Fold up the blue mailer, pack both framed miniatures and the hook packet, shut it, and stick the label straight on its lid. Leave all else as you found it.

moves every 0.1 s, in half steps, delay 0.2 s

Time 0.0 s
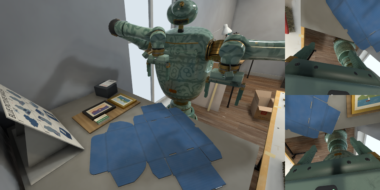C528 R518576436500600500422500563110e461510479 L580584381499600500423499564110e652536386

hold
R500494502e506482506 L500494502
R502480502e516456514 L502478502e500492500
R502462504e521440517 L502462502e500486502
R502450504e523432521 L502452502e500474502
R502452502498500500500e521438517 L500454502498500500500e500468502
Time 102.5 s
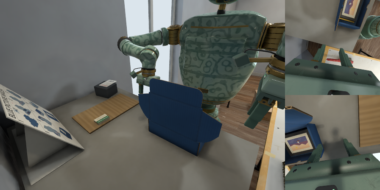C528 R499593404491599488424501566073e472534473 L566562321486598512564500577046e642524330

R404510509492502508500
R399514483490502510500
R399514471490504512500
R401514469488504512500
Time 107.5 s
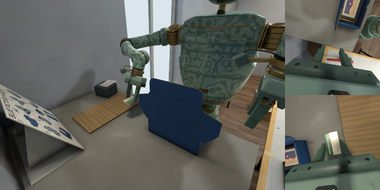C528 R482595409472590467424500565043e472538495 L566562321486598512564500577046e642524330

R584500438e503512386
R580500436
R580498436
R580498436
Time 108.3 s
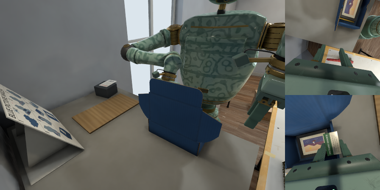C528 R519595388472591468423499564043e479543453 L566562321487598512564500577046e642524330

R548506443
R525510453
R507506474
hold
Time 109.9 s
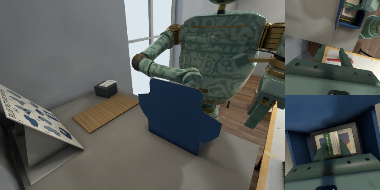C528 R534610370473590467423500564043e494553435 L566562321486598512564500577046e642524330

R500500500
hold
hold
hold
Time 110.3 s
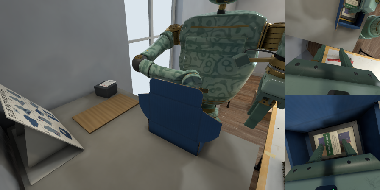C528 R534611370473591468423500564061e494554435 L566562321486598512564500577046e642524330

R500478502
R500452502
R496432506502496500500
R490424512506490500500
R487430520510480500500
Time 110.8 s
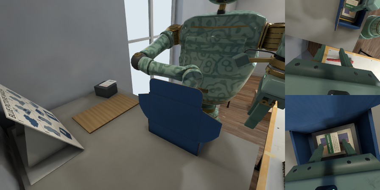C528 R534604370474591467423501564061e493551435 L566562321486598512564500577046e642524330

R483446529514472500500
R479452533516468498500
R477454533518468497500
R475454533518468497500
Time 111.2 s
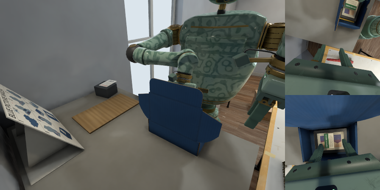C528 R531590375479593470413496549061e488541437 L566562321486598512564500577046e642524330

R473456531518468497496e477478531
R469462527514466498500
R467466523510466498496
R465468519506466498500
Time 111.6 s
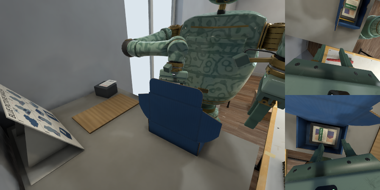C528 R526581381487596477404493529058e482534444 L566562321486598512564500577046e642524330

R462470517506464498497
R460472517508464496500
R460472515506466496497
R460472515506466498500
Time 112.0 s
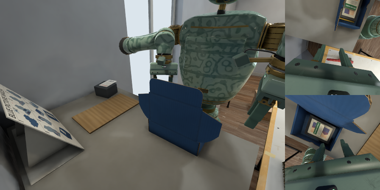C528 R517574386495598481400495498051e477533453 L566562321486598512564500577046e642524330

R460476515506466498497
R460482513504466496500
R462490509500468494500
R468498501492472490500e497534526
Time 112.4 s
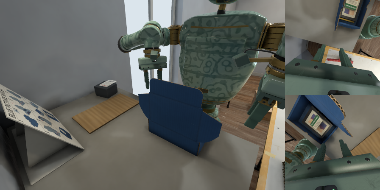C528 R509568388502599484403498475045e475532460 L566562321486598512564500577046e642524330

R476504497482476487500
R478510495478480485500
R478514493477480483500
R478516491477480483500
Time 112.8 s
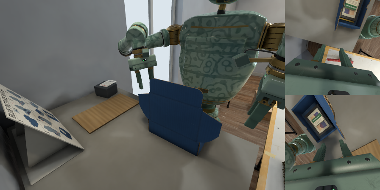C528 R502568389514597479412503454045e474538466 L566562321486598512564500577046e642524330

R478518491475478483500 L498500502
R478516491475478483500 L482504515
R478516493475480483500 L465510529
R476516493476480485500 L459512535
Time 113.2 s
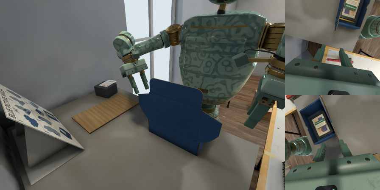C528 R496572387533588465422505437045e475549473 L565563322486598512564500577046e642524330

R476516493478480485500 L457512537
R484512494482484487500 L459512535
R490508496486488490500 L463510533500498500500
R496504498 L477504521
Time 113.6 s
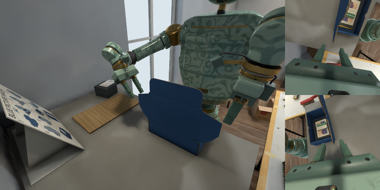C528 R490575385550575457433502426045e477556476 L556565329487598512564500577046e635525330

L492500506500500500500
R502498500500500500500
hold
hold
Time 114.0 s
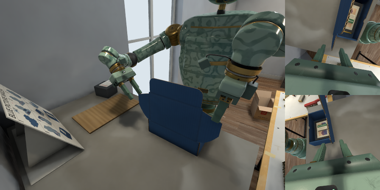C528 R489576384554572456436501423045e478558475 L551567333487598512564499577046e630525331

R510512494500502500493 L498516504500502500492
R522524487500504500485 L498536506500502500485
R526530483500506500500 L496542506
R524526483 L496538506
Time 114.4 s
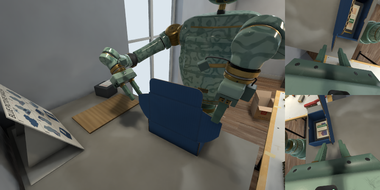C528 R491578383554572455436501424029e479559475 L551569333487598512564499576031e630526331

R516516492500502502500 L498522506
L500506502498502500500
hold
R500498502500500500470 L500498502500500500470
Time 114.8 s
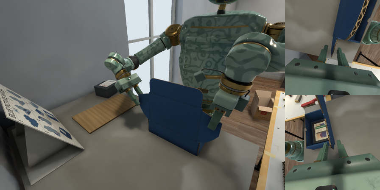C528 R495583380552572454434500425030e481563474 L550576334487598512565499576031e629531331

hold
hold
hold
hold
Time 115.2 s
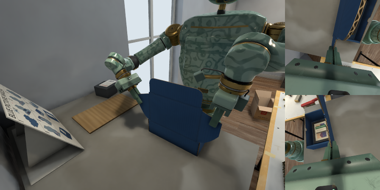C528 R495583381552572454434500425002e481563474 L550576334487599512565499576003e629531331

hold
R504500504498514500500 L504500502500486502500
R508502508498530502500e507518538 L506502506498470502500
R510502510498534502500 L506502510498464504500
R510502508498532500500 L506502510498464502500
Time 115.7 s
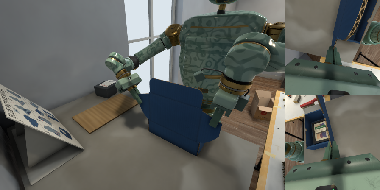C528 R495583381551572453432501426002e481563476 L550576334487599512564499577002e630531331

R510502506498532500500 L504502508500464502500
R510502504498532500500 L504502510500464502500
R512502504498532500500 L502502510498464502500
R512502504498534500500 L502502510498464502500
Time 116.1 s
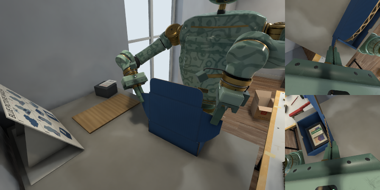C528 R497583383535572439414498449002e482566485 L552576337483598506539501592002e633529330

R512502502498534500500 L500502510498464502500
R512502502498532500500 L500502510498464502500
R514502500498532500500 L500502510500464502500
R514502500498532500500 L498502510498464504500
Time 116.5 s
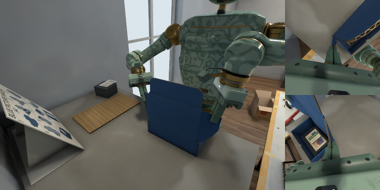C528 R500583383517571431404497473002e483568489 L552576339481598500513503599002e635528330

R514504498496532500500e520530489 L498502510498464504500
R514504498496532502500 L496502512498464504500
R512504496494532502500 L496502512498466504500
R512504494494530500500 L496502510496468506500
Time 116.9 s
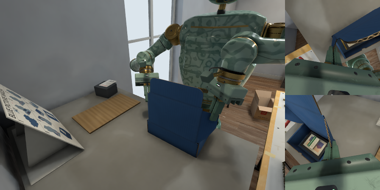C528 R502583384499569427400496498002e486573489 L552576342479598493486504599002e635525330

R512504494494532500500 L494504510496466506500
R512504494494532500500 L494502510498466506500
R512504494494530500500 L494504510498468506500
R512504492492530500500 L492504510496468508500
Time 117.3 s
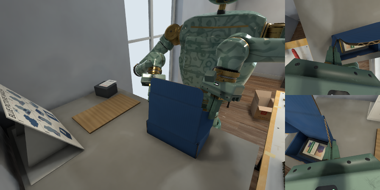C528 R505584383479565427403496524002e493580484 L551577344478596486460504592002e633523330

R512504492492532500500 L492504510496466508500
R512504492492532500500 L492504510496466508500
R510506492488530502500 L492506510494468512500
R510508494486528504500 L492508510492472514500
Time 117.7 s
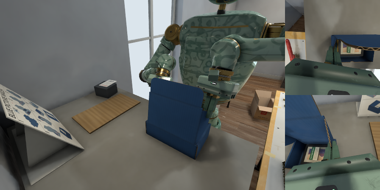C528 R507585382461561431412497548002e503589476 L550578346477595479438503578002e629521331

R510508494484526504500 L494508512490472516500
R510510494482522507500 L496510510488474516500
R506514496478514513500 L498516508483486519500
R504518500477502519500e471490531 L504520508475496521500
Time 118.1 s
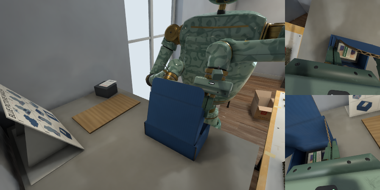C528 R509586380443553436426501567002e513594472 L549579349474591469421499561002e626520332

R502520502477496521500e459482537 L506522508473502519500
R500520504479492521500 L506524506472508517500
R498520504483488525500 L508524504470512513500
R498518504485486522500 L508522504472512511500
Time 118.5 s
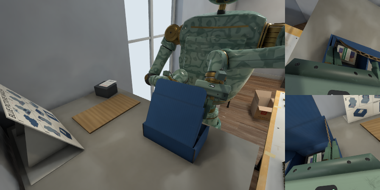C528 R510590380434532432429504570002e510593477 L549583350463580453418495557002e625524332

R500510504492490512500 L504512502484508504500
R502504502
hold
hold
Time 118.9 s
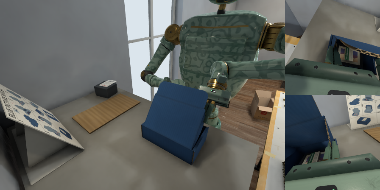C528 R509594381437513424423500564002e504589483 L551588351453567443423499563002e625530332

L500500500498500500530
hold
hold
R500500502500500500500 L500500500
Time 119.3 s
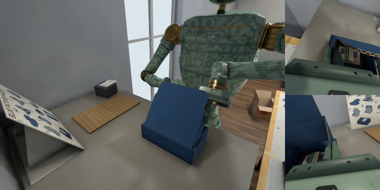C528 R509594381437513424423500564002e504589483 L551588351452567443423499564026e625530332

L506490508
L519474521
L525466527
L525472519
